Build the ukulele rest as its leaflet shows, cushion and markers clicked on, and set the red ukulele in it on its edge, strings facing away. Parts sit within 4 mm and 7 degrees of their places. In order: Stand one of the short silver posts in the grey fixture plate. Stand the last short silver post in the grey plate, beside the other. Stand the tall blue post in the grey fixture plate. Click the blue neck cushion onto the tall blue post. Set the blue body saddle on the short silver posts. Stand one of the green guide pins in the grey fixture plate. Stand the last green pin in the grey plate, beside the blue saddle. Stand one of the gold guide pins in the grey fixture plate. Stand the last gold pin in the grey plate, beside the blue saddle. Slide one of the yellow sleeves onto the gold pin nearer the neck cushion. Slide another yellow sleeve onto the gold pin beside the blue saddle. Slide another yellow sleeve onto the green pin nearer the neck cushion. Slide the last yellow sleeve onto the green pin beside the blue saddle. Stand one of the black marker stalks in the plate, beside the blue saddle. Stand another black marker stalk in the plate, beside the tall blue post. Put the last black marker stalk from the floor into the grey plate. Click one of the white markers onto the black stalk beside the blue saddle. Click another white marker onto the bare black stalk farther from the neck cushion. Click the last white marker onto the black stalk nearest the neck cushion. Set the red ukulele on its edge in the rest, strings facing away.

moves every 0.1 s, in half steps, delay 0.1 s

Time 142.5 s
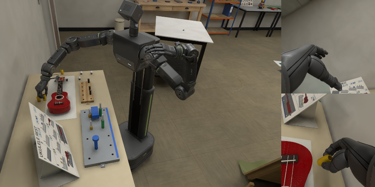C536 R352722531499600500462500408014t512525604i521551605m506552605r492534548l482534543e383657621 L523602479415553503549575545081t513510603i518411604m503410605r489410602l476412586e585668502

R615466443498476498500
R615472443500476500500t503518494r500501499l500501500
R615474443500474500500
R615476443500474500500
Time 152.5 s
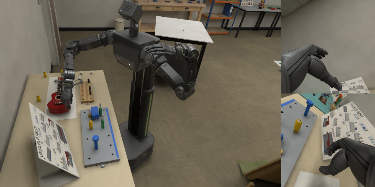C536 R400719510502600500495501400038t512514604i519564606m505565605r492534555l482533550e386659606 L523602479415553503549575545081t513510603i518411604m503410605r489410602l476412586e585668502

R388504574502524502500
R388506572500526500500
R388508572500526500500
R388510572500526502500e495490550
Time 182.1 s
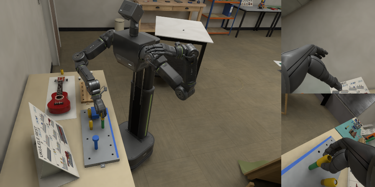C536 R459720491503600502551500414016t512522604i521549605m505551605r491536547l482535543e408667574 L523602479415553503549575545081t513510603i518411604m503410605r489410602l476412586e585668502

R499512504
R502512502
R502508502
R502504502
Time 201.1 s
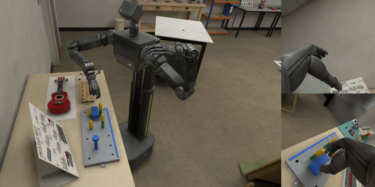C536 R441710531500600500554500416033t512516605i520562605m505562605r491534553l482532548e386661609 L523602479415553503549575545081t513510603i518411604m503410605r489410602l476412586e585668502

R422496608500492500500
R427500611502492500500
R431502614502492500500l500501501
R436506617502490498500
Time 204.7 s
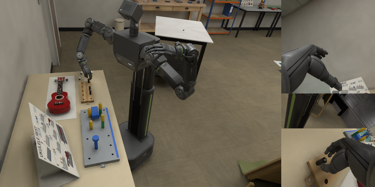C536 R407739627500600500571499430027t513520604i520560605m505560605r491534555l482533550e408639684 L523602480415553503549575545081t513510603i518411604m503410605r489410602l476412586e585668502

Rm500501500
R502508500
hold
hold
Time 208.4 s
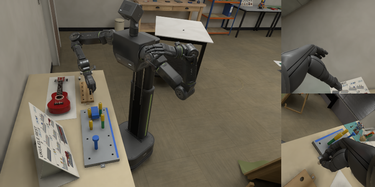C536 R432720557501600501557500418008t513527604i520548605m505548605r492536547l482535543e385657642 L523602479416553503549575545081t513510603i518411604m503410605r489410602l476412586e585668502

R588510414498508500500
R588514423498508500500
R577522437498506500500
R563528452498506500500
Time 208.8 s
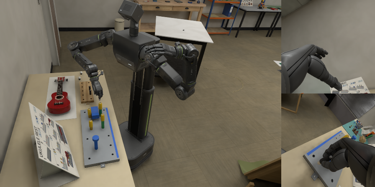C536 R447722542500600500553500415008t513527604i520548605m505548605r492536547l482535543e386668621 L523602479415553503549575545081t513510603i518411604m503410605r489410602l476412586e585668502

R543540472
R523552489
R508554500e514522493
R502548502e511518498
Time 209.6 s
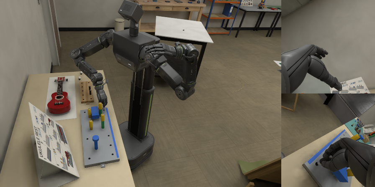C536 R454735536500600500551500414008t513527604i520548605m505548605r492536547l482535543e393678611 L523602479415553503549575545081t513510603i518411604m503410605r489410602l476412586e585668502

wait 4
R499498504
hold
hold
hold
R500500502
R500504502498500498500
R500506500
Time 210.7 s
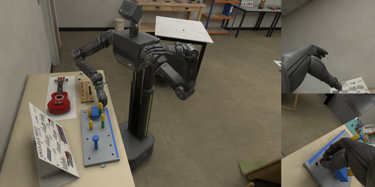C536 R454735537500600500551500414008t513527604i520548605m505548605r492536547l482535543e393678612 L523602479415553503549575545081t513510603i518411604m503410605r489410602l476412586e585668502

R498508502
R498508502498500498500
R498508502
R498510500
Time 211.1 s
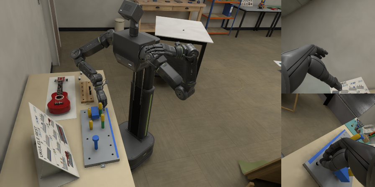C536 R454736536501600499552499414008t513527604i520548605m505548605r492536547l482535543e393679612 L523602479415553503549575545081t513510603i518411604m503410605r489410602l476412586e585668502

R500512502
R500512502
R502512502
R500512502
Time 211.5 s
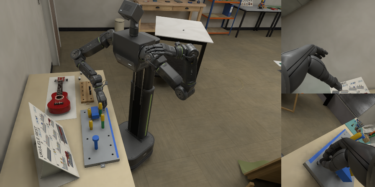C536 R454738536502600499551498414008t513527604i520548605m505548605r492536547l482535543e393679612 L523602479415553503549575545081t513510603i518411604m503410605r489410602l476412586e585668502

R500514502
R499514504
R501512504
R502512502
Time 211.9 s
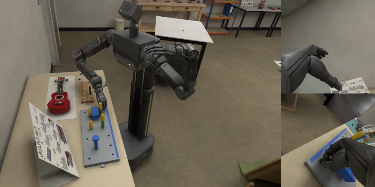C536 R454741536502600499551498414008t513527604i520548605m505548605r492536547l482535543e394681612 L523602479415553503549575545081t513510603i518411604m503410605r489410602l476412586e585668502

R502512502
R500510502
R500506502
hold
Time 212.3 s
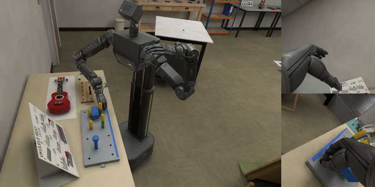C536 R454743536502600499551498414008t513527604i520548605m505548605r492536547l482535543e395682612 L523602479415553503549575545081t513510603i518411604m503410605r489410602l476412586e585668502

hold
R500500502t501511497i499494498m500496499
R500498502t500504499i499498499m500499499
R500496502t500499500i500501500m500501500
Rt500499500i500501500m500501500
R501494504t500498500i500502500m500502500
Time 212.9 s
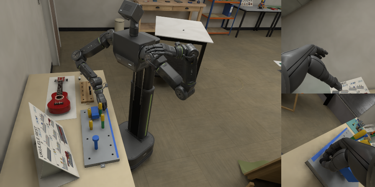C536 R454743536502600499551498414010t513526604i520549605m505549605r492536547l482535543e395682612 L523602479415553503549575545081t513510603i518411604m503410605r489410602l476412586e585668502

R501492504t500498500i500502500m500502500
R499474504t500494500i500507500m500508500r500499501l500499501
R500452502t500493500i500509500m500510500r500498503
R499420504t500495500r500499505l501498504
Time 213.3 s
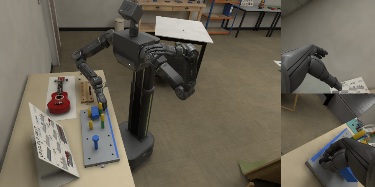C536 R454741536502600499551498414016t513523604i520552605m505552605r492536547l481535543e394681613 L523602479415553503549575545081t513510603i518411604m503410605r489410602l476412586e585668502

R497394505t500498500
R491380512r500500502l501499505e467436499
R486380519r500500502
R475400529l500500503
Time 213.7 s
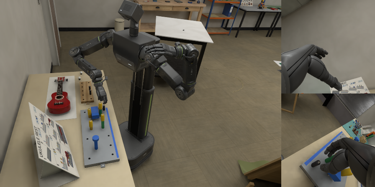C536 R453725537502600499551498414029t512518604i520560605m505560605r492534552l482533547e390674612 L523602479415553503549575545081t513510603i518411604m503410605r489410602l476412586e585668502

R470422536r500500502
R470452536r500500502
R473474531
R484490519
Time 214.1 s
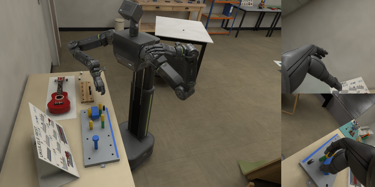C536 R449710542502600499551498414029t512518604i520560605m505560605r492534554l482533550e385664618 L523602479415553503549575545081t513510603i518411604m503410605r489410602l476412586e585668502

hold
hold
hold
hold
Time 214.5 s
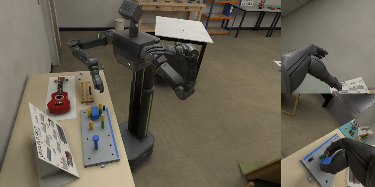C536 R446709544502600499551498414029t512518604i520560605m505560605r492534555l482533550e385662621 L523602479415553503549575545081t513510603i518411604m503410605r489410602l476412586e585668502

hold
B501505497
B503515492
B506526486
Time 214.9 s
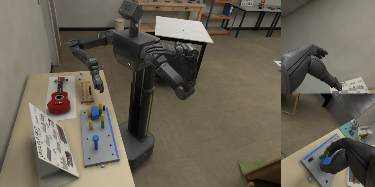C536 R447709544502600499551498414029t512518604i520560605m505560605r492534555l482533550e385662621 L523601479416553504549575545081t513510603i518411604m503410605r489410602l476412586e585668501

B509536481
B511544476
B513551472
B514556470
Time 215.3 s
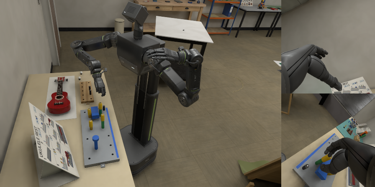C536 R452709533502600499545498411029t512518604i520560605m505560605r492534555l482533550e394663615 L524602463416553509552575542081t513510603i518411604m503410605r489410602l476412586e587668485

B514558468
B515559467
B515558468
B514555470
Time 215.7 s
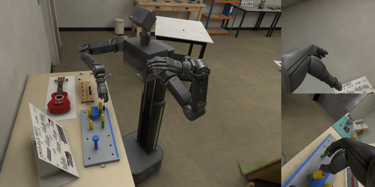C536 R459709516502600499537498407029t512518604i520560605m505560605r492534555l482533550e409662604 L525602440417553517556575537081t513510603i518411604m503410605r489410602l476412586e589668456

B512550473
B510543477
B508534482
B506524487
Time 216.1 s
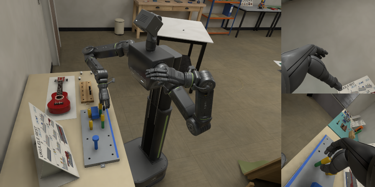C536 R464709502502600499529498404029t512518604i520560605m505560605r492534555l482533550e421662593 L523602420419553524558575532081t513510603i518411604m503410605r489410602l476412586e588668431

B503513492
hold
hold
hold
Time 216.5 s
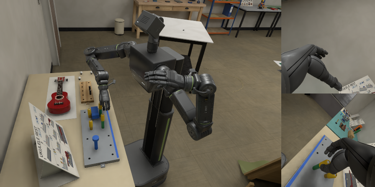C536 R465709499502600499528498404029t512518604i520560605m505560605r492534555l482533550e425662590 L522602417419553525559575531081t513510603i518411604m503410605r489410602l476412586e587668423

hold
hold
hold
hold
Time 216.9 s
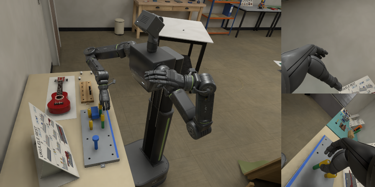C536 R465709499502600499528498404029t512518604i520560605m505560605r492534555l482533550e425662589 L522602417419553525559575531081t513510603i518411604m503410605r489410602l476412586e587668423

hold
R484498517
R463498531
R438500550
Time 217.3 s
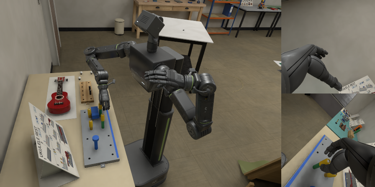C536 R463709500502600499528498404029t512518604i520560605m505560605r492534555l482533550e425662590 L522602417419553525559575531081t513510603i518411604m503410605r489410602l476412586e587668423

R420500569
R411500583
R409502593
R411504600
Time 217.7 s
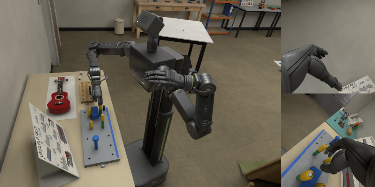C536 R449709512502600498528498404029t512518604i520560605m505560605r492534555l482533550e428657605 L522602417419553525559575531081t513510603i518411604m503410605r489410602l476412586e587668423

R417506603502500502500
R424508608
R431510612
R438512616
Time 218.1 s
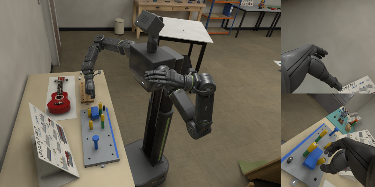C536 R434710530501600498528498404029t512518604i520560605m505560605r492534555l482533550e437650621 L522602417419553525559575531081t513510603i518411604m503410605r489410602l476412586e587668423

R446516619502500500500
R451520623
R459522624
R467528624
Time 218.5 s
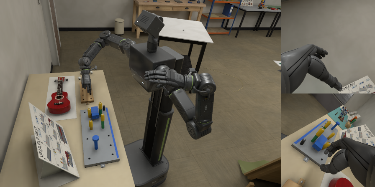C536 R425713551501600499527499404029t512518604i520560605m505560605r492534555l482533550e447645633 L522602417419553525559575531081t513510603i518411604m503410605r489410602l476412586e587668423

R476532624
R482542621502500500500
R488548612
R493554591502500502500
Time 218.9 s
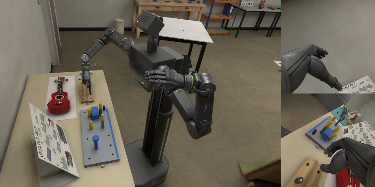C536 R420720572501600499527499404029t512518604i520560605m505560605r492534555l482533550e455640639 L522602417419553525559575531081t513510603i518411604m503410605r489410602l476412586e587668423

R498556569
R499550541
R501540523502500500500
R502524509
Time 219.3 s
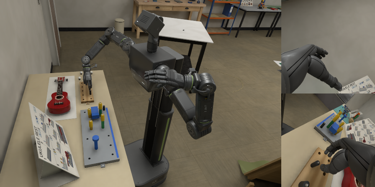C536 R419729583500600499527499404029t512518604i520560605m505560605r492534555l482533550e457640640 L522602417419553525559575531081t513510603i518411604m503410605r489410602l476412586e587668423

hold
hold
hold
hold
hold
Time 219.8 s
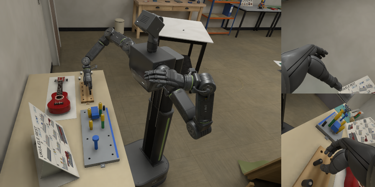C536 R419731584500600500527500404029t512518604i520560605m505560605r492534555l482533550e456641640 L522602417419553525559575531081t513510603i518411604m503410605r489410602l476412586e587668423

hold
R502500498
hold
hold
R502498500
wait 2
R502516500
R502536498
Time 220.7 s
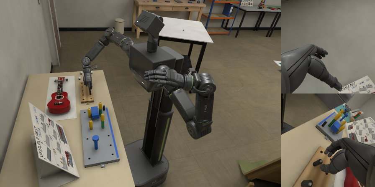C536 R419731584500600500527500404029t512518604i520560605m505560605r492534555l482533550e456641640 L522602417419553525559575531081t513510603i518411604m503410605r489410602l476412586e587668423

R502552498
R500556500502500500500
R502548500
R500536500
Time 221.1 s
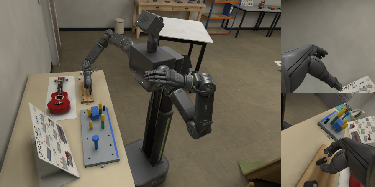C536 R419739584500600500527500404029t512518604i520560605m505560605r492534555l482533550e453645637 L522602417419553525559575531081t513510603i518411604m503410605r489410602l476412586e587668423

R502520502
hold
hold
hold
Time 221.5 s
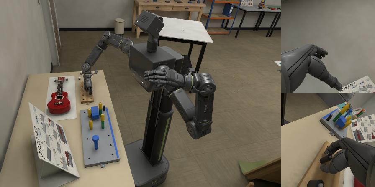C536 R419744584500600500527500404029t512518604i520560605m505560605r492534555l482533550e451647636 L522602417419553525559575531081t513510603i518411604m503410605r489410602l476412586e587668423

Rt500503500i499497500m500497500
Rt500505500i499495500m500495500
Ri500495500m500495500
Rt500504500i500495500m500495500
Rt500504500i500495500m500495500
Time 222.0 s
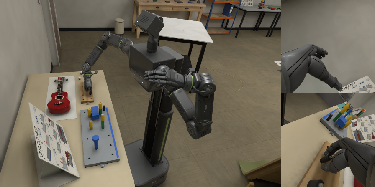C536 R419744584500600501527500404021t513522604i520556605m505556605r492534555l482533550e451647636 L522602417419553525559575531081t513510603i518411604m503410605r489410602l476412586e587668423

Ri500495500m500495500
Rt500504500i500494500m500495500
Rt500504500i500494500m500495500
Rt500499500i500499500m500495500
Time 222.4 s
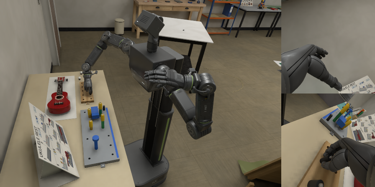C536 R419744584500600501527500404012t513526604i520550606m505551605r492534555l482533550e451647636 L522602417419553525559575531081t513510603i518411604m503410605r489410602l476412586e587668423

Rt500505499i499497499m500498499
Rt501511496i499495497m499496497r500500498l500500498
Rt501515495i499494497m499496497
R502496500t501511497i499495498m500496498r500500498l501500498
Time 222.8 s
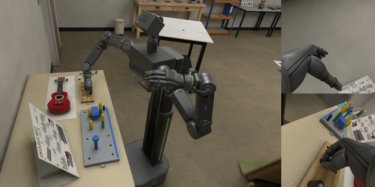C536 R419744584500600501527500404010t512526605i520549606m505549605r492534555l482533549e451647636 L522602417419553525559575531081t513510603i518411604m503410605r489410602l476412586e587668423

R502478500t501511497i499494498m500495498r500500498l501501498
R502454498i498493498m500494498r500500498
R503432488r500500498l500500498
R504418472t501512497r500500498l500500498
